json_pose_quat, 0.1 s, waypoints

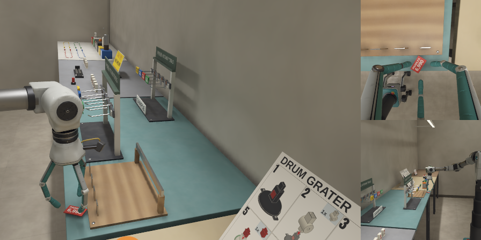R 613 -467 49, 4 6 -100, -52 -85 -7, 62, tips 0 -37 200, 32 19 199, -33 18 199. Base. Camera 605 -1197 589, 36 86 -37, 93 -35 9
{"arm": {"position": [0.613, -0.467, 0.049], "rotation": [0.035, -0.962, 0.270, -0.011], "gripper": 0.062, "thumb": [0.000, -0.037, 0.200], "index": [0.032, 0.019, 0.199], "middle": [-0.033, 0.018, 0.199]}, "base": [0.000, 0.000, 0.000]}

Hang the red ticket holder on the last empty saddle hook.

{"arm": {"position": [0.614, -0.467, 0.019], "rotation": [-0.006, -0.959, 0.283, -0.004], "gripper": 0.061}}
